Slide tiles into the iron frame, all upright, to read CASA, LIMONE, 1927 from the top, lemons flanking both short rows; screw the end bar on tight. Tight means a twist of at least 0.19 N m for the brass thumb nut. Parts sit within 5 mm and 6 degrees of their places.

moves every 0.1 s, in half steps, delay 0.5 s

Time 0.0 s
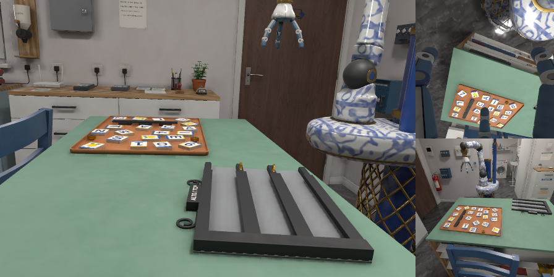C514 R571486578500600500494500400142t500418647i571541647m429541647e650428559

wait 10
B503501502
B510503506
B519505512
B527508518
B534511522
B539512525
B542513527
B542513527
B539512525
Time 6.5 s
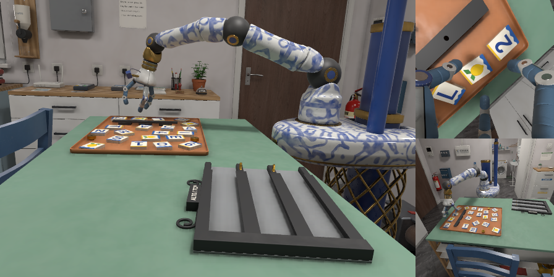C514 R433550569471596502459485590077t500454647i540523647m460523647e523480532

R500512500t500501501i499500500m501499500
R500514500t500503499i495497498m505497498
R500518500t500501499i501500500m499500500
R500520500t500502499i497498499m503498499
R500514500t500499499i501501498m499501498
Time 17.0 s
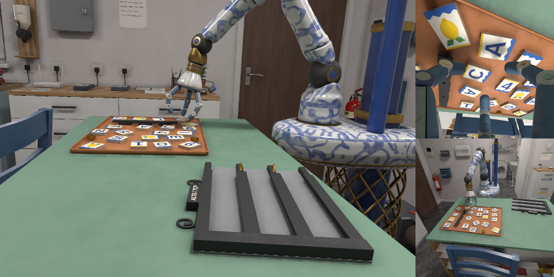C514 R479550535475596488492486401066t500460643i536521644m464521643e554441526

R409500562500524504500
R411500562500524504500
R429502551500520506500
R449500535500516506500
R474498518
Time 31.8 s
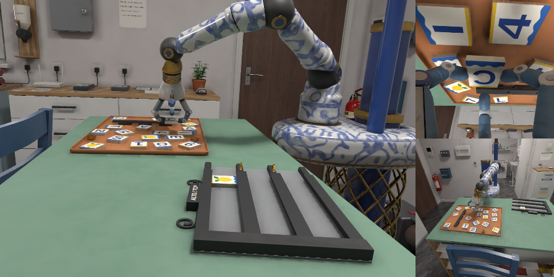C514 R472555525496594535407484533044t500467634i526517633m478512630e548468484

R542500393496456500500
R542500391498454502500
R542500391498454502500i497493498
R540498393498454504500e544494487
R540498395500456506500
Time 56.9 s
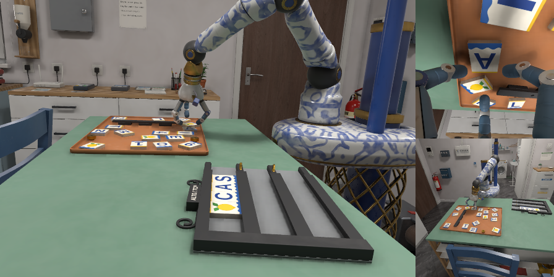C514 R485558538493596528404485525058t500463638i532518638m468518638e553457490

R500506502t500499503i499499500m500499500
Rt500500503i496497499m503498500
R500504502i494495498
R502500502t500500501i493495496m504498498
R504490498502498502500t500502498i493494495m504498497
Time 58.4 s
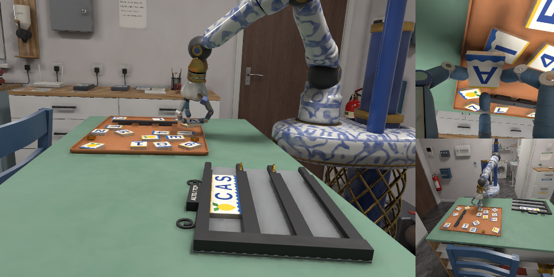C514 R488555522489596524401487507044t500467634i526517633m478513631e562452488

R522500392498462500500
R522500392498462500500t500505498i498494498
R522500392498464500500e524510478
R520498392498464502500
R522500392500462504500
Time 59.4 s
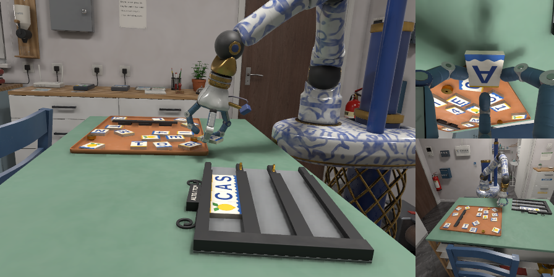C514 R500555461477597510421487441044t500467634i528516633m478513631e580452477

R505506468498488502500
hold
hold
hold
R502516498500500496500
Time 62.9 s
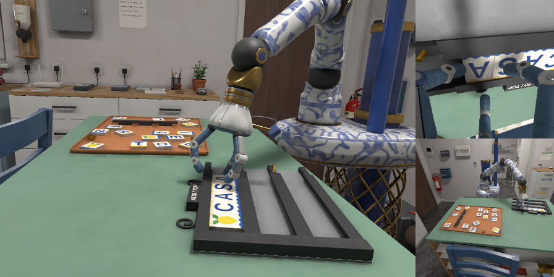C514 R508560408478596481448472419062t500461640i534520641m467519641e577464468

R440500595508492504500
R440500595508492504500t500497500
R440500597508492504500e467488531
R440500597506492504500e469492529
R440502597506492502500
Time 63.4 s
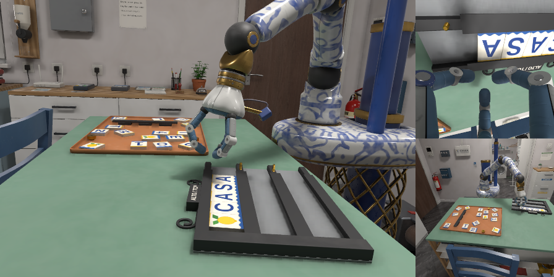C514 R502552417477596481451472417030t500474636i518511635m481511635e575458474

R440502597508492502500
R440500597508492504500t500499501
R442500595506492504500
R440500597506492504500
R438502597508492504500
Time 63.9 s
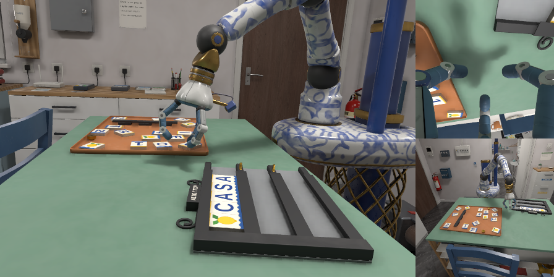C514 R485552443475596485459476412057t500464638i531519638m468518638e566453483

R440502593508492504500
R442502591506492502500e461516533
R455516577506492502500
R467528555
R484520528502498502500
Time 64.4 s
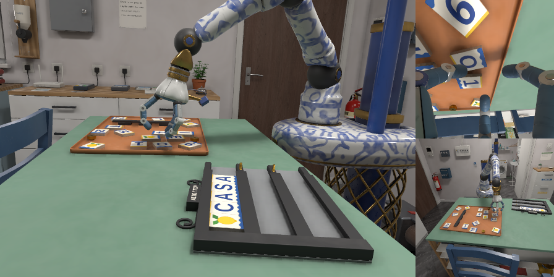C514 R468552471473596489467480408058t500463639i532519638m468518638e554453494

R494506508
hold
hold
R502516502
R504530502
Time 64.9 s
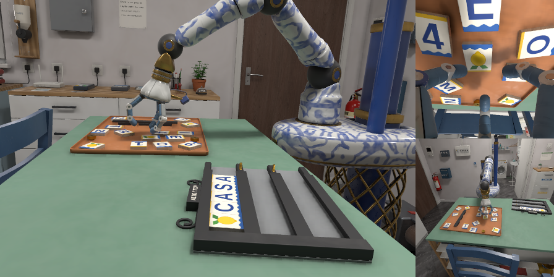C514 R454556492472596493474485405058t500463639i532519638m468518638e544458503

R502530502
R502524500t500502498i498498497m502498497
R500514498t500505494i496497495m504497495
R500510498500498500500i496497495m504497495
R498508498i496498497m504498497
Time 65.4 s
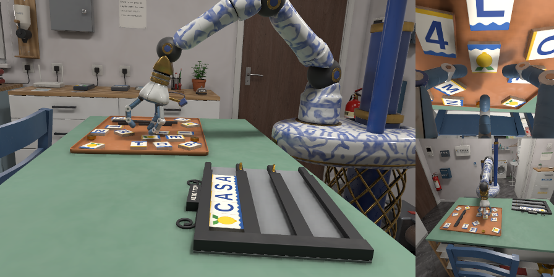C514 R454558493472596493474485405058t500463639i532519638m468518638e543459503

R498506500t500499503i499499500m501500500
Rt500500504i496497500m503499500
R498504500t500500504i496496499
R498500502t500502500i493495496m505497497
R500490500t500504497i494495496
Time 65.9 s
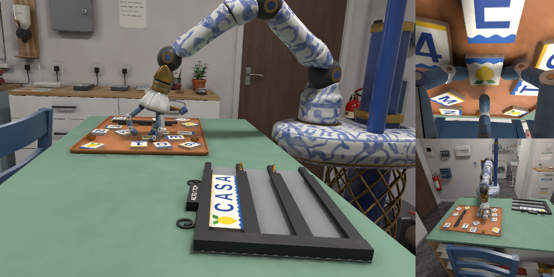C514 R454564494472596493475486404050t500467634i529517634m472516634e541461503

R514468484496502500500
R531450463498506500500t500505496i497495498
R549460439500508500500i497494498
R563480423500510500500
R569492417500510500500
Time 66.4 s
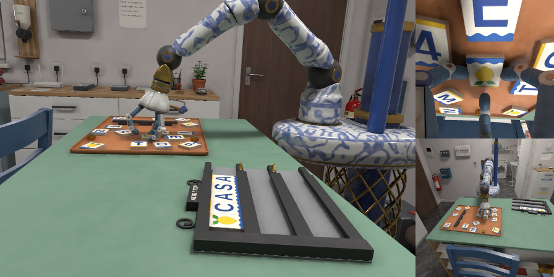C514 R454563493472596494475487404047t500467636i528517634m475515633e541461502

R569498417500510500500e557490445
R567500417500510500500
R570500415502510498500
R569500419502510498500
R569500417500510500500
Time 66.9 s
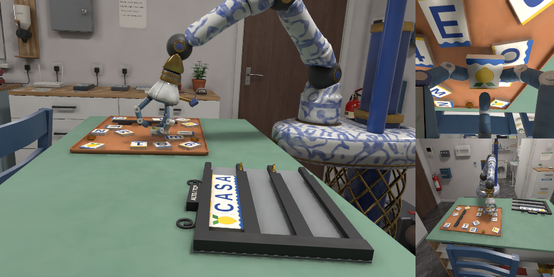C514 R464555481471596494469485406044t500467634i526517633m478513631e552454496

R569500417500510500500
R570500415500512500500
R570500415500512500500
R567500419500510500500e553522461
R553504435500508500500t500504499i497493498e541522467
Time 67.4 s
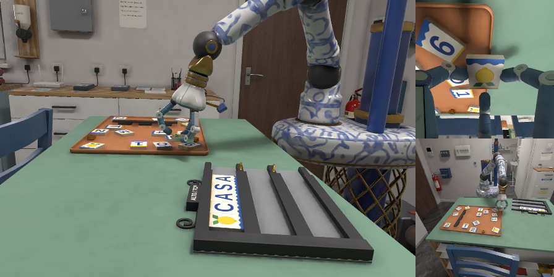C514 R483555458471596498460486409044t500467634i526517633m478513631e567453483

R539510455e524520476
R520508476500502498500
hold
R500500500498500500500
hold
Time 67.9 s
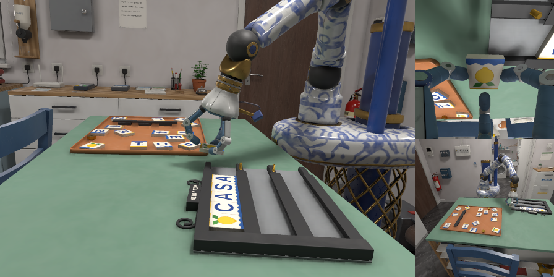C514 R503555435470595501451485414044t500467634i526517633m478513631e583456472

hold
R498514498498498494500
R498530498496496488500
R498532500496496492500
R500526500
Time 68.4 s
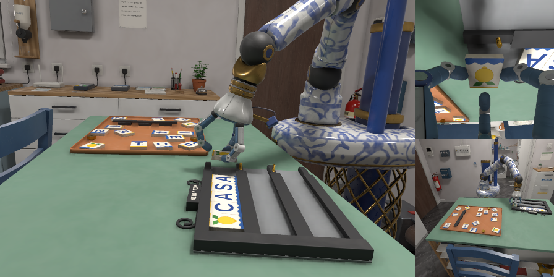C514 R508556429471596501449485415044t500467634i527516633m478513631e586459469

R502518500
R498510502t500503499i497496498
Rt500501500i499499500
R500496500t500499501i500500501
R502492500496500498500t500498502i501501502m499501500
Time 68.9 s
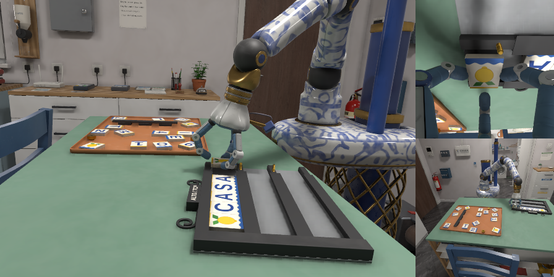C514 R508561429476597499450486415044t500467634i527516633m478513631e582460469

R502488500492502498500i502501503m498501500
R500488502486502500500t500498503i502501503m497502500
R500490502482502498500t500495506i505502507m491505509
R500488504480502498500t500496505i504501504m491505510
R500490500480500498500t500497503m492505508
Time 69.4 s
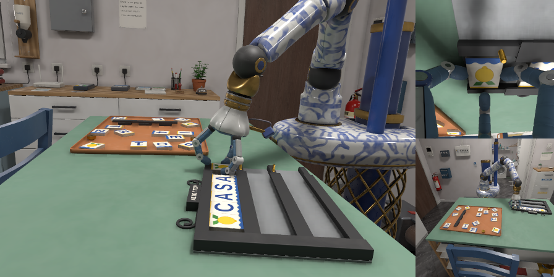C514 R508564429476597498450486415045t500466635i528517634m478513631e581461469

R500494486488500498500t500500501i501500500m496502503
R499498470t500499501
R499498450t500501499
R499498440t500502498
R499500446
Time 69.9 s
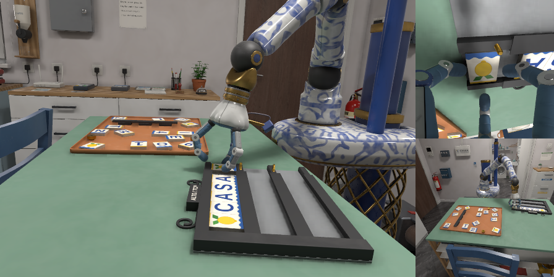C514 R508561429477596486448476418058t500461641i533519641m470517637e579455475

R499500456
R500500476
R500500492
hold
Rt500503500
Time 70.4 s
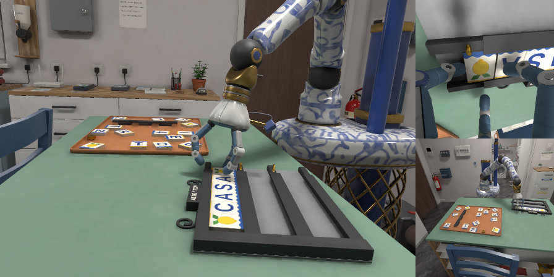C514 R508560419479596481448473419062t500460641i534519641m467519640e577458473

R502500498t500505498i498499498m501499498
R500486498t500507499i495497499m505497499
R498470502t500512497i488493496m512493496e510488506
R492462522498502498500t500517495i482490493m518490493e506476518
R483464552498502496500e493464532
R470474583498502494500t500493501i509505502m491505502e481458546
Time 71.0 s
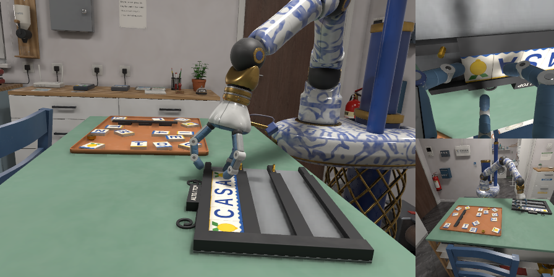C514 R508560413478596481448473419063t500459640i534519641m467519640e577461470

R464490605498502494500i514508504e469462553
R462500613498502492500e465468555
R460500615498502492500t500496500e463474555
R462500613498502492500e463480553
R460500617498502492500t500500499e461486551
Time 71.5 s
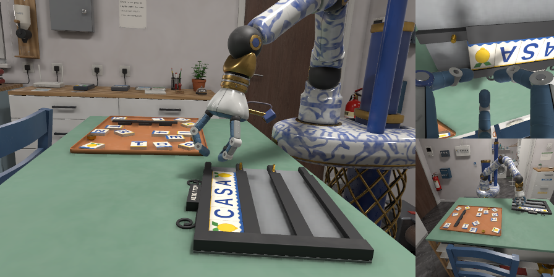C514 R506553418480596480447472420028t500475636i518510634m482510634e577456474

R460500615498502492500
R462500613500502492500
R460500615500502492500t500499501
R460500615498502492500
R460500615498502492500
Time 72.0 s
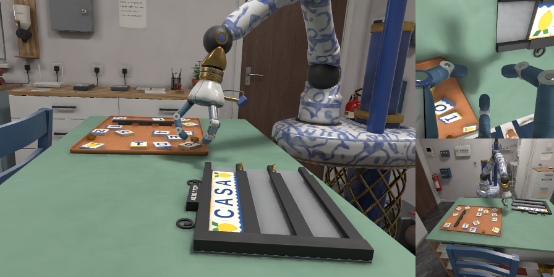C514 R495552449485596478444474422057t500464638i531518638m468518639e568448489

R460500615498502492500e457516539
R460502613498502492500e455522537
R460502613498502492500e453524543
R460502617498502494500e451528547
R460502615498502494500
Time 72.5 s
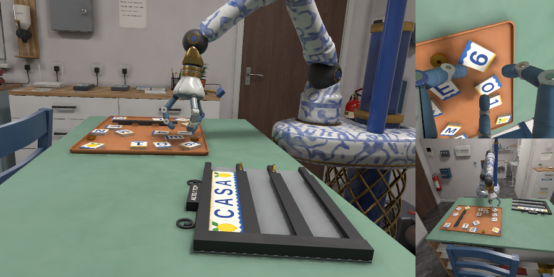C514 R484552481492597477441477423057t500463638i531518638m468518639e557446503

R460500613500502494500
R460500615500502492500
R460502613498502492500
R460502615498502494500
R460502615498502494500
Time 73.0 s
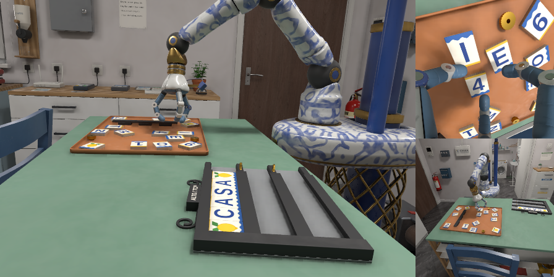C514 R473552513499597475438479424057t500463639i531518638m468518639e544452515

R460504611498502494500
R466518591498502496500
R477528564498502498500
R487520532
R496508510
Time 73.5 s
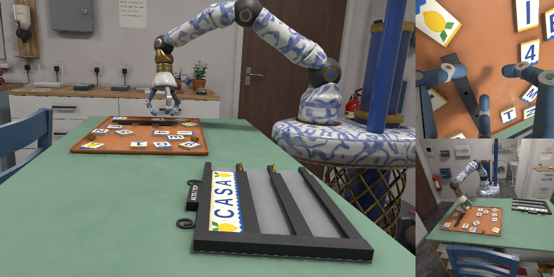C514 R462552544506596473435483425057t500463639i531518638m468518639e530466533

hold
hold
R498514500
R498530500502498500500
R500532500
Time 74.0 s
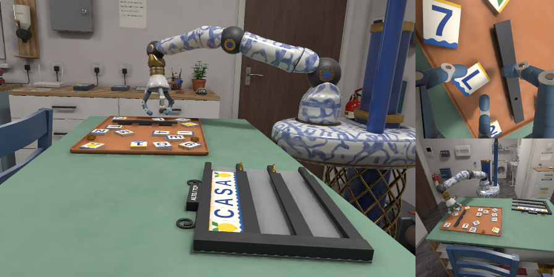C514 R455557565510595472434485426057t500463639i531518638m468518639e523486551

R500524498500500500500t500502498i498499497m502499497
R500514500t500505494i496498494m504498494
R500510500
R500508498t500503496i496498497m504498496
R502504496t500500503i499500501m501499501
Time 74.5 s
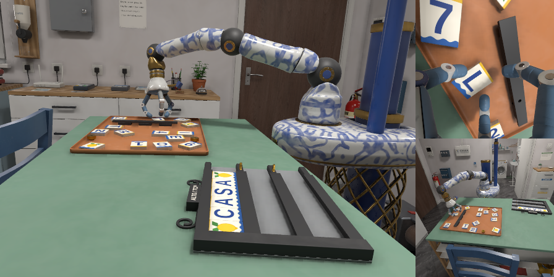C514 R454560565510596473434486426057t500463639i531518638m468518639e522487551

Rt500501504i497498500m504497500
Ri497498500
R498496500t500502500i496497497m506495497
R500484494t500504497i496498497m506495496e500492492
R512464476502508500500t500505496e507452464
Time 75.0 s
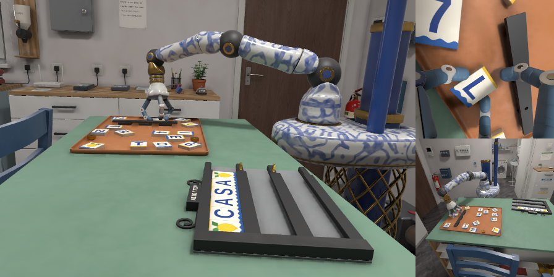C514 R454564565510596473434486426050t500467633i527516633m471517633e522489551

R525448454504518500500i498499499m504495497
R539460427506530498500
R552480405508538496500
R556492395510540496500
R556496395510542496500
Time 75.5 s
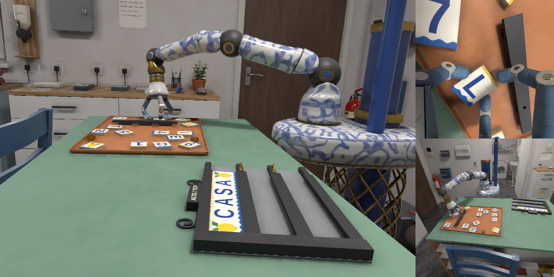C514 R455563565510596473434486426045t500466636i523513631m473517634e522488550

R556498397508542498500e558444415
R556500397506542498500m503494498e559454419
R556500397506542498500
R554500397506542498500
R554500397504540500500
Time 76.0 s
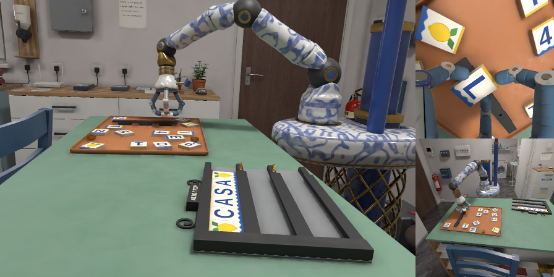C514 R466555544503597476416490447043t500467634i521512630m474517633e532463528

R554500397504542500500
R556500397504542500500e567484439
R556498397502542502500e569488439
R554498397502542502500
R554498397502542502500
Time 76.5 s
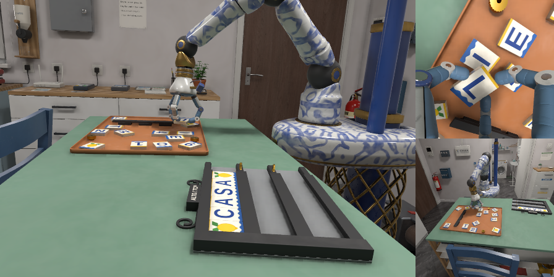C514 R481555516495598483401492485043t500467634i521512630m474517633e550449508

R554500395500542504500
R554500397498542504500
R554498397498542506500e579524441
R554498397498542506500
R556500395498542506500
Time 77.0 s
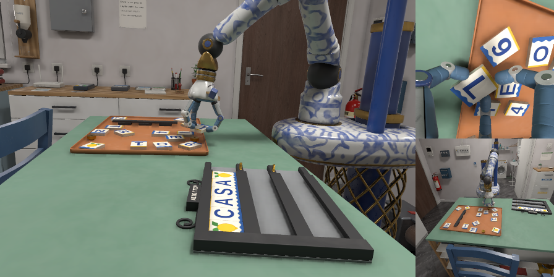C514 R494555490488599488403491521043t500467634i521512630m474517633e569445492

R552500397498542508500
R552500399496542508500
R552500401494542508500
R541506421496534506500
R529512443496522506500e539546471
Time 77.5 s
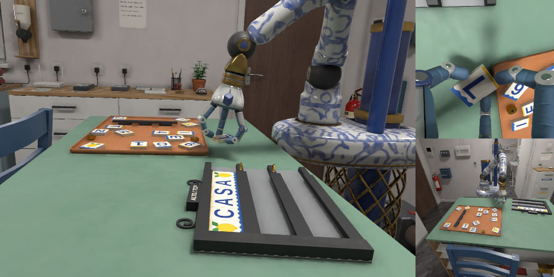C514 R511555459480598495422487561043t500467634i521512630m474517633e590449477

R515508470496512504500e522528484
Re506508496
R500500500
hold
R500502500
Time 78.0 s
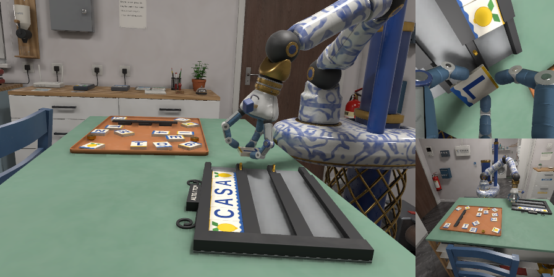C514 R525555432472596501451485586043t500467634i521512630m474517633e609463465

R500514502496504500500
R500528502492508500500
R500530502
R500526502
R500518500
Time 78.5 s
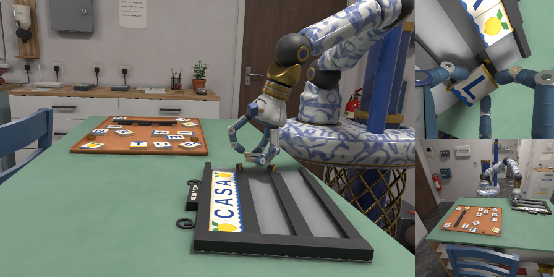C514 R527557428471596501456486588043t500467634i521512630m474517633e613467463

R500510500t500504499m502496499
Rt500501500m501498500
R500496500t500499501m499500500
R500492500496498500500t500498502i501501500m499501500
R500490500492498498500i502501500m498501501
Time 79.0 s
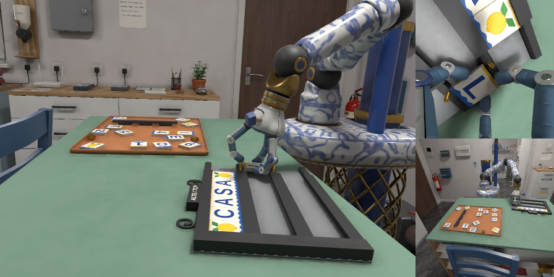C514 R527562428471596499459489590043t500467634i521512630m474517633e612468462

R498486500486496494500t500498503i503502500m498501503
R500486500482494492500t500496505i507504506m495502507
R500490502482494492500t500497505i510506510m495502507
R500492500484494492500t500496503i509505509
R498494482490496496500t500497502
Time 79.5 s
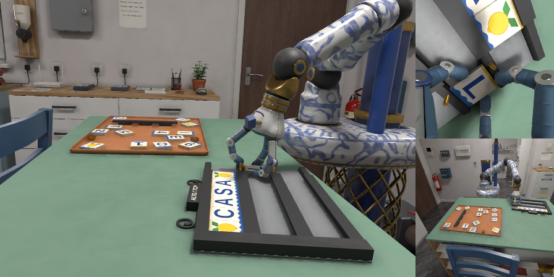C514 R527564428471596497458490590045t500465635i521512630m472518633e611468462

R499496458496500498500t500499500
R499498434m500499500
R497498422t500502499
R499500430
R499500446m501499499
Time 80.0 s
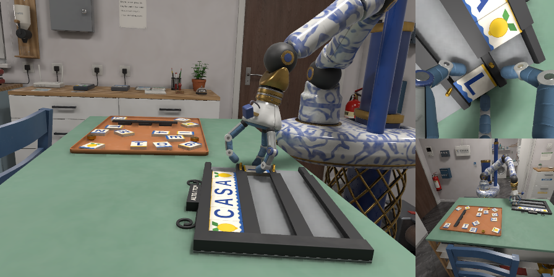C514 R527561428478596482454506588060t500461641i531518639m466520641e604458468

R501500468
R500500490
hold
hold
R500482500t500502498i499499498m501499498
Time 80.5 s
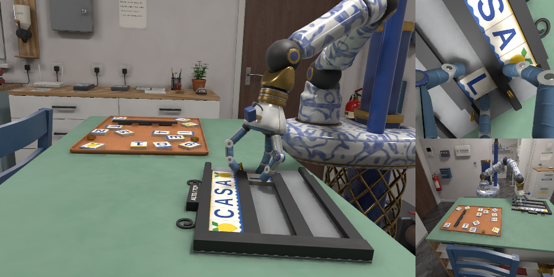C514 R527560411479596481454507588062t500461641i533519640m466520641e603466462

R498468504500498500500t500504499i495497499m505497499e508490506
R492462524504486504500t500501498i499500498m501499498
R479464548508472506500t500504499i495497498m505497498
R467478575514458508500t500508497i490494496m511494496
R458496599518446512500t500499499i502501500m498501500
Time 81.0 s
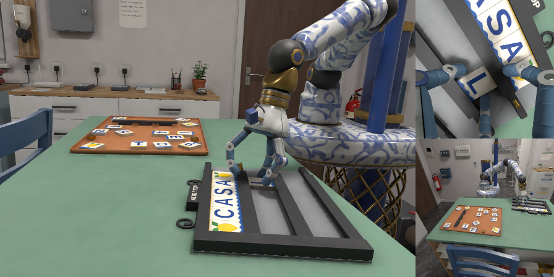C514 R527560407479596481454507588061t500461641i533519640m467520640e602468461

R458504605520442512500
R456504607522440512500t500494501
R456500609522438510500e459464541
R456496607522440508500
R456494605522440510500t500501499
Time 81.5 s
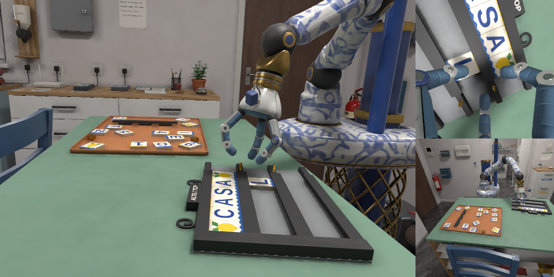C514 R522552417478596482437500577048t500467639i527516637m472516637e601460466

R456496607522438510500
R456496607522440508500t500499500
R456496605522442508500t500499501
R456498605524440506500
R454500607524438506500e457490545
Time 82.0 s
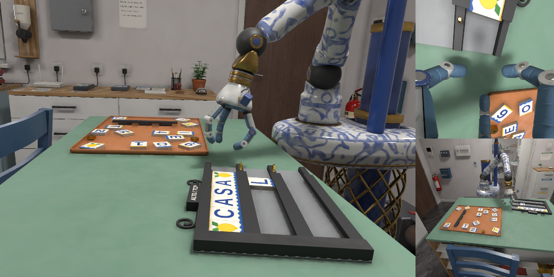C514 R511552444476596486408482535057t500463639i531518638m468518638e589448478

R456502605522440506500e459492545
R456502607522440506500
R456504605524440506500
R456506601524442504500
R465518583520454504500
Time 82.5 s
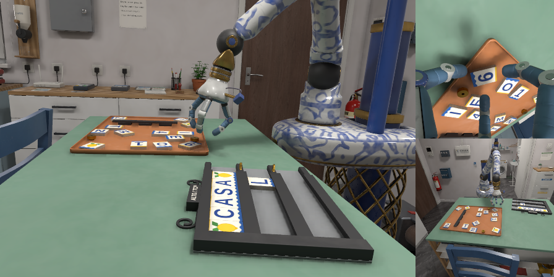C514 R497551476473596492409472468058t500463639i532518638m468518638e576441494

R475530562514466502500
R487522532508482500500
hold
R502498498500500502500
hold
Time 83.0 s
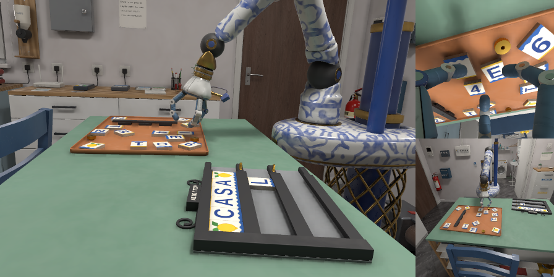C514 R484553506472596497444480420058t500463639i532518638m468518638e564440508

R500500500
R500502500
R498516500
R498528500
R498530500
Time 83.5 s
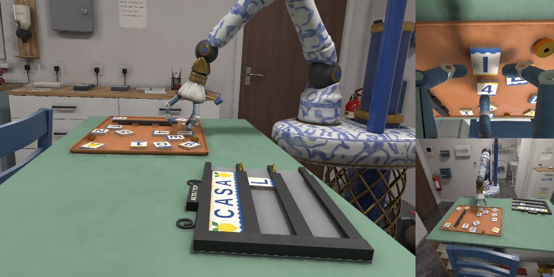C514 R481557514471596498458486410058t500463639i532518638m468518638e559441512

R500524500t500502498i498499497m503499497
R500514500t500506494i496498494m504498494
R500510498i496498495m504498495
R498508498t500503497i496498497m504498497
R498506500t500499503i498498500m501499500
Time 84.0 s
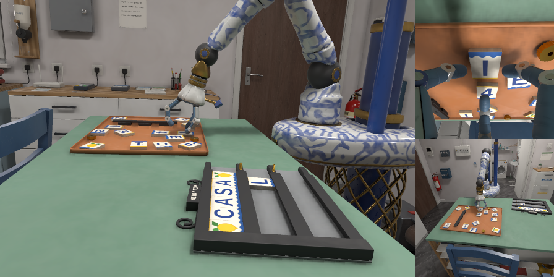C514 R480560514471596498458486410058t500463639i532518638m468518638e557443512

Rt500500504i496496500m503498500
R498502500m503498500
R498496500t500502500i494495496m505497497
R500484496t500504498i494495496
R510464478t500505496
